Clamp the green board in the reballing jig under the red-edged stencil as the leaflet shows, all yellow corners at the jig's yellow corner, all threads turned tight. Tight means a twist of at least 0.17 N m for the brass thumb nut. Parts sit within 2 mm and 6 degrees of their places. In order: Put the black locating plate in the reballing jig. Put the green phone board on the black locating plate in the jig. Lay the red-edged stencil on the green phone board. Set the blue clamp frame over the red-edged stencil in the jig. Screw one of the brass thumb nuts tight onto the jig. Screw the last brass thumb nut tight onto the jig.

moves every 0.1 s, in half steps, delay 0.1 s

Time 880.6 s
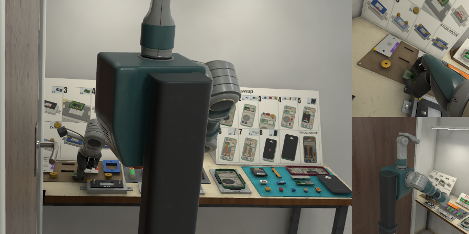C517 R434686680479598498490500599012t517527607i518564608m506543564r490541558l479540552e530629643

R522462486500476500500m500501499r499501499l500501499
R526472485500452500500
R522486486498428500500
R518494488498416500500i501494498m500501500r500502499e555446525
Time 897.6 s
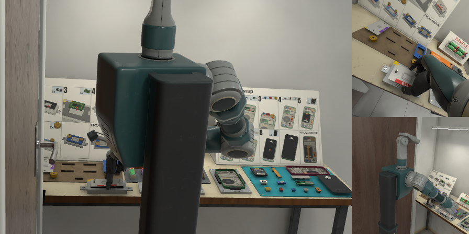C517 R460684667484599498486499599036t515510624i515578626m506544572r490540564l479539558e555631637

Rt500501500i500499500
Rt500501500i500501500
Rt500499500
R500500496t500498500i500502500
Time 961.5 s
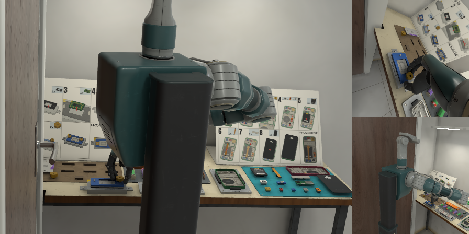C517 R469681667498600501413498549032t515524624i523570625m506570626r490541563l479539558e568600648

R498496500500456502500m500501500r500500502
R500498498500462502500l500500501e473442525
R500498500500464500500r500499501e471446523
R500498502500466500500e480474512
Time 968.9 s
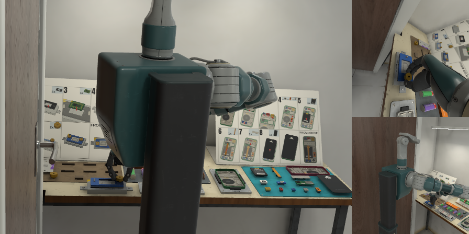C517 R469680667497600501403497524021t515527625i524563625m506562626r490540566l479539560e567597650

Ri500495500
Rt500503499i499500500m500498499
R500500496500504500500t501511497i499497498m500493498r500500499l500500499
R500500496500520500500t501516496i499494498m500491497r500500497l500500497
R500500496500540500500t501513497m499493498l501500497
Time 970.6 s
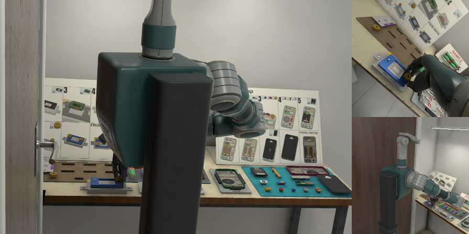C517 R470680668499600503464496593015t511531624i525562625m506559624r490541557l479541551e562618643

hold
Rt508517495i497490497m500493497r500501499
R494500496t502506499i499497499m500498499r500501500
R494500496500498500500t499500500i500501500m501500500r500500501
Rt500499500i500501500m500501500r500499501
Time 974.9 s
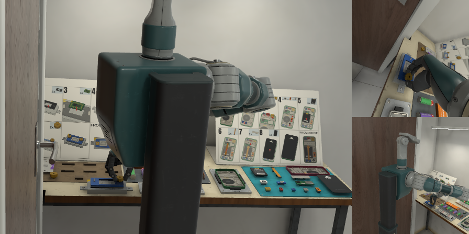C517 R469680667497600500400497509016t511530624i524560625m506562625r490540559l479540553e568599649

R498500496500548500500t508521493i498491497m500489495
R498500498502550500500t509524492i498491497m500488495r499501498l500501499
R498498498502550500500t511524492m499487494l500501499
R498498498502550500500t513524492m499486494r500501499
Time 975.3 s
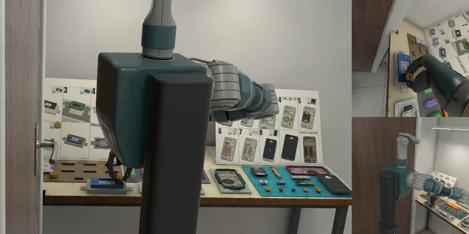C517 R469680667497600501410496543016t510530624i525558625m507564626r490541556l478541551e570606645

R498498500502550498500r500502499
R500498502500550500500
R502498504502550500500t501522492i498493497m499482492
R504498504502550498500t494515494m499481491e482526496
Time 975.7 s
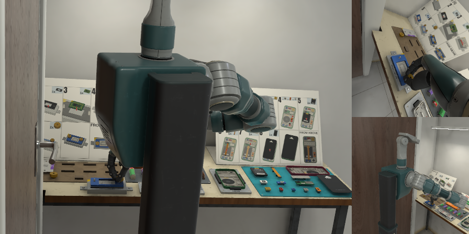C517 R468680667496600502431496572000t525545620i523554623m507562625r490543556l478542551e569615642

R506502502500548498500t493509497i498493498m499487495
R508500502500548498500t493508497m499487495
R510500500502546496500
R510502500502530496500t494509496i499492497m498486494
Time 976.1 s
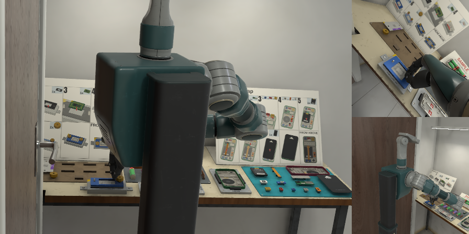C517 R467679667497600503459496591000t524547620i522554624m507561626r490543556l478542551e563621641

R510504498500512496500m498485493
Rt494510496i499490496
hold
Rt494509496
Rt493502499i499496498m500491495r500499502l500499501
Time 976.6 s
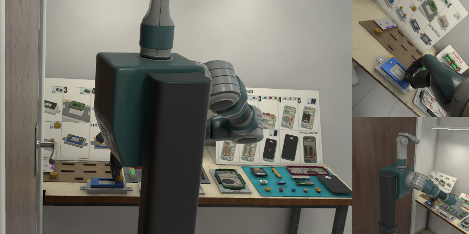C517 R467679667497600504464496593000t524547620i523555625m506562626r490543556l478542551e562622641

Rt491487503i500507500m500502498r500499504l500499503
Rt491476504i501515500m500509499r500498508l501498507
R510502498t490474505i501514501m499510500r500499505
R510498496t487471505
R506492498t488478502m500503500r500500502l500500502
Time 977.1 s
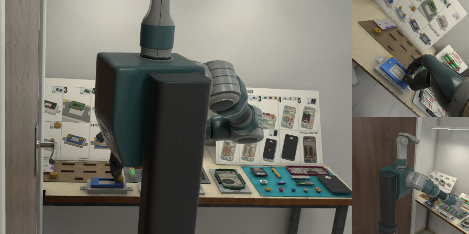C517 R469679667498600504465496593028t519528624i524570625m506571625r490541563l479539558e563621641

R496474498t497494500l500500502
R488462498500496498500t502503500r500500502
R464468503500484500500t503507500e482482518
R438482509500470500500t502505500r500499501e467482525
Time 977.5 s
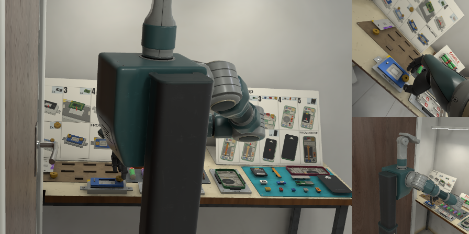C517 R468673667499600503462496593039t514518625i524571626m506572625r490541565l479539560e561619643

R420496514500448500500r500499501
R412500516500428500500
R410502516498420500500
R412504516498420500500
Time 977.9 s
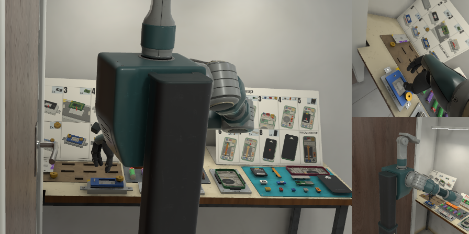C517 R450672671498600502427497569035t515522625i524571626m506572625r490540566l479539560e551614650

R418506516500426502500
R426504516500432504500
R432506514500438502500
R432506514500440502500
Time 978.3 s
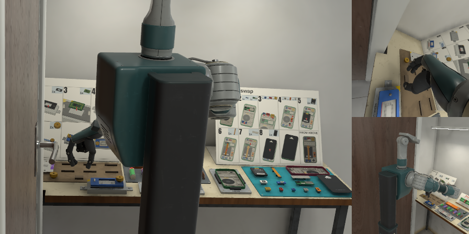C517 R433674675498600500402498522035t515522624i524571626m506572625r490540566l479539560e535608655

R432508514500440502500
R434508511500446502500
R440512507500456502500
R454512505502472502500
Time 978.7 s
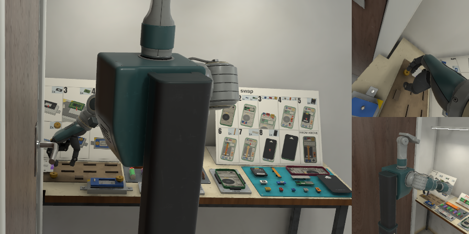C517 R419676678497600498402497481035t515522624i524571626m506572625r490540566l479539560e514611652

R472512503502488502500
R486508500
R496506498
hold
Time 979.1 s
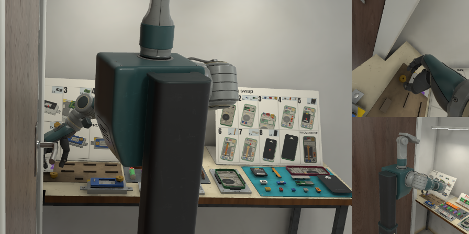C517 R413678678496600499404496472035t515522624i524571626m506572625r490540566l479539560e507612649

R500500498
hold
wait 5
R502500496
hold
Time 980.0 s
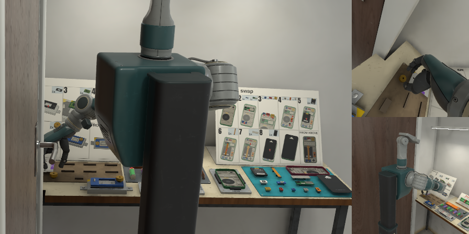C517 R414679679496600499404496473035t515522624i524571626m506572625r490540566l479539560e507612649

hold
hold
R502508494
R504518490
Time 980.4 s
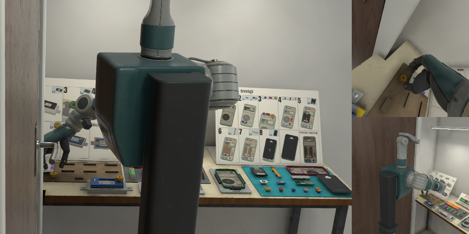C517 R414679678496600499404496473035t515522624i524571626m506572625r490540566l479539560e507613649

R504524492
R502524494
R500518496
R498514496
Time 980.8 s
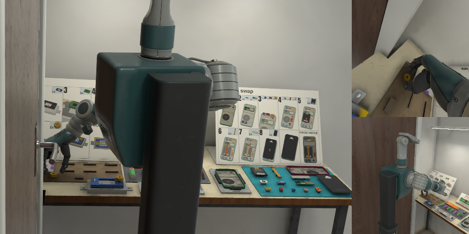C517 R415684677496600499404496472035t515522624i524571626m506572625r490540566l479539560e507615648

R498508498
R500504496
hold
R500500498
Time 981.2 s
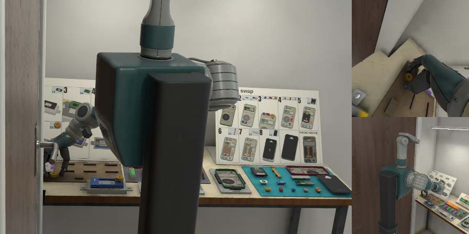C517 R414686677496600499404496472035t515522624i524571626m506572625r490540566l479539560e506616647

hold
hold
Rt500503500i500496500m500497500
Rt500505500i500493500m500495500
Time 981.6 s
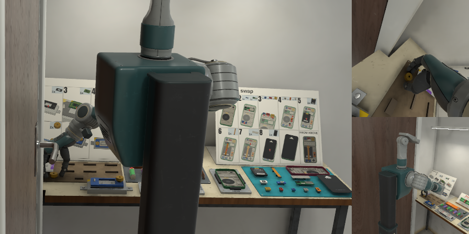C517 R414686678496600499404496473035t515522624i524571626m506572625r490540566l479539560e506616647

Rt500505500m500495500
Rt500505500i500493500m500495500
Rt500505500i500493500m500495500
Rt500505500i500493500m500495500
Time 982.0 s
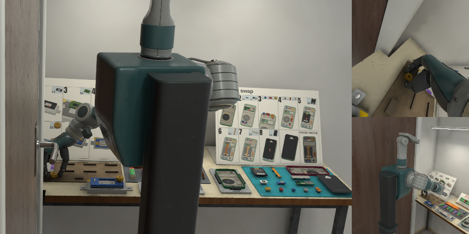C517 R414686678496600499404496473022t515527625i524563626m506566625r490540566l479539560e506616647

Rt500500499i499498499m500495500
Rt500502499i499497499m500499500
Rt501509498i499494498m500498499r500500499l500500499
Rt502515497i499492498m500497498r500500497l500500497
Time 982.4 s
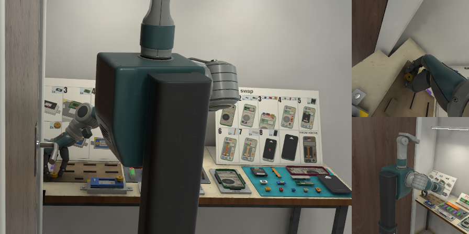C517 R414686678496600499404496473020t514527624i524561626m506562626r490540566l479539560e506616647

Rt502518495i498490497m500494497l501500497
R500494496r500500497
R500486496t501513496i498491497m499495498r500500497l501501498
R500474498t501511497m499496498l501500498e502482510
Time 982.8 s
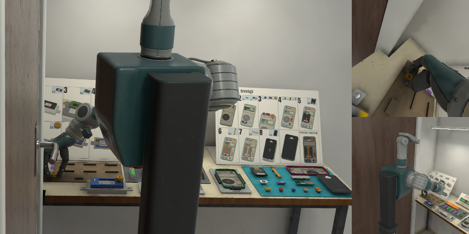C517 R414685677496600499404496473017t515529624i524561626m507562625r490540562l479539557e506616647

R502466496500498500500r500500497l500500498
R516458492500496500500i498492498l500500498
R530456485500490500500m500496499r500501497l500500498
R540468483500462500500
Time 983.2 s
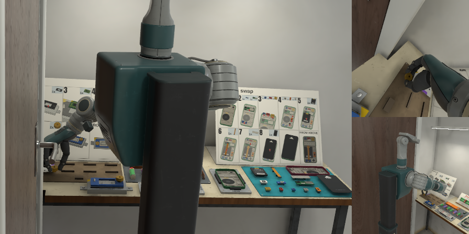C517 R417678677496600499405496470017t515529624i524561626m506562625r490540559l479540554e513611651

R540484481500434498500t501512497r500501498l500501498
R534494481498420498500t501513497i498490497m500495498
R530496483498416500500t501515496r499501499
R532496483498416500500m500494498l500501499
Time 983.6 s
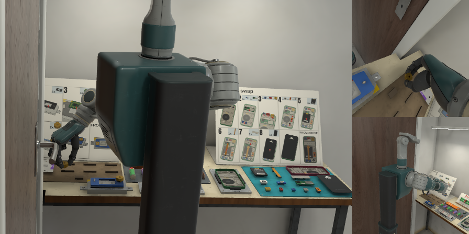C517 R425675674498600498429497430017t514529624i524560626m506562625r490541557l479541552e505610649

R532496483500416500500t502516496r500501499
R530496485500424500500r500501499
R528496483500432498500r500502499
R528494481500438498500
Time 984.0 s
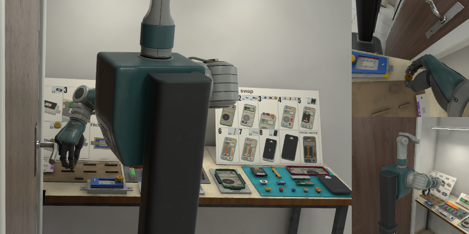C517 R431675672498600497478496402017t514529625i524560627m506562625r490542556l478542551e487605643

R522494482500458498500
R512496488500482498500
Rt501513496
Rt501511497i499492497m500496498
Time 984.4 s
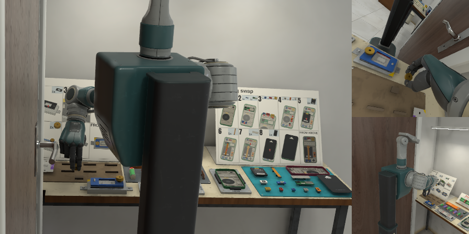C517 R435674670500600497503497400017t514529625i524560627m506562625r490543556l478542551e482604640

hold
hold
hold
R514496490
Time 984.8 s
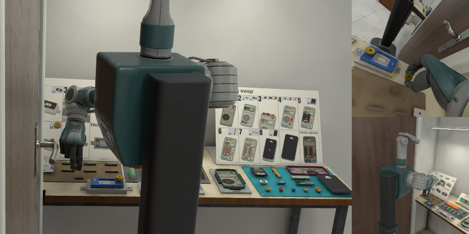C517 R434674670500600497503497400017t514529625i525560626m506562625r490543556l478542551e482604640

R528494483
R540494483500490500500
R536496483498468500500t502514496i498492497m500495498
R528498483498446500500t502512497i498492498m500496499e492490498
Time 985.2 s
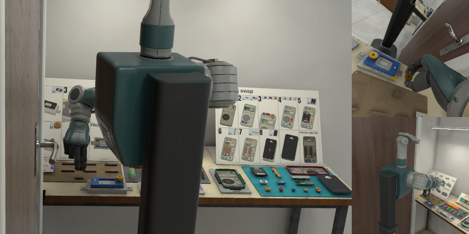C517 R440673668500600497509497400017t514529625i525560626m506562625r490543556l478542551e496607647

R524500483500430500500e480484498
R526502485500420500500t502514496i498491497m500495498
R528504485498416498500t502515496i498490497
R524504487498424498500m500494497
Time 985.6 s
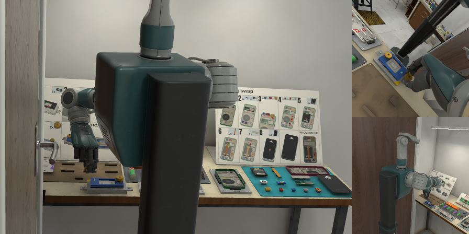C517 R446674665501600497559497419017t514529624i524560626m506562625r490543556l478542551e495605647

R518504490500440500500t502516496
R514506492500456500500
R510506494500470498500
R506506496500484498500t501513497i498491497m500496499
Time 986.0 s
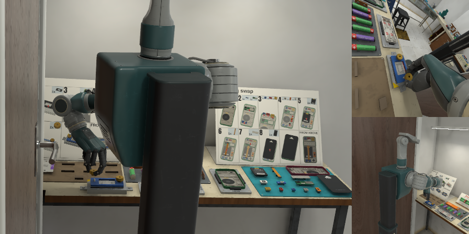C517 R449676664503600498587497450017t514529625i524560626m506562625r490543556l478542551e496604648

R502504496500494500500t501511497i498492497m500497499
R500504496
hold
Rt502512497
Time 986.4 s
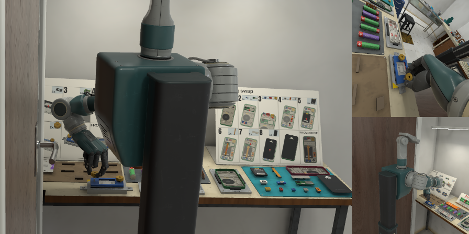C517 R450677663503600498589496455018t514529625i524560626m506562625r490543556l478542551e496605648

hold
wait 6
R500500498
R500502498
R500504498
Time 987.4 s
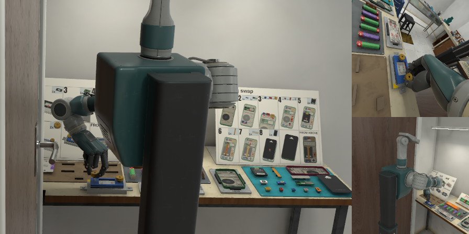C517 R450677664503600498589496454018t514529625i524560626m506562625r490543556l478542551e496605648

R500504500
R498506500
R498506498
R500506496
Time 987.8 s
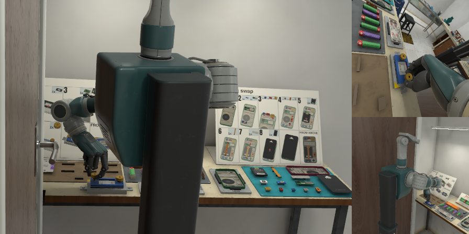C517 R450678664503600498589496454018t514529625i524560626m506562625r490543556l478542551e496606647

R500504496
R500504496
R500504498
hold
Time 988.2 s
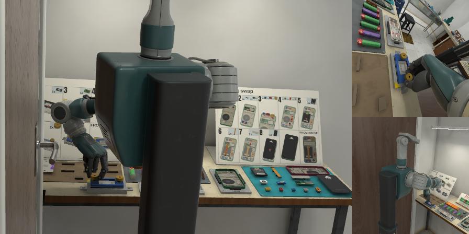C517 R450679664503600498589496454017t514529625i524560626m506562625r490543556l478542551e495606647

hold
R502500494502544500500t502516496i499491497m500495498
R504498492502590500500t503521493i498488496m500492497e524512507
R504498492500610500500t503522493e542514513
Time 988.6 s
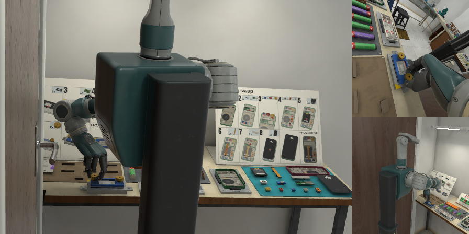C517 R450679664502600498570497429017t514529625i525559626m506561625r490543556l478542551e498607648

R504498494500612500500e564520517
R502500492500610500500
R502500492500610500500
R502500492500612502500e614526511
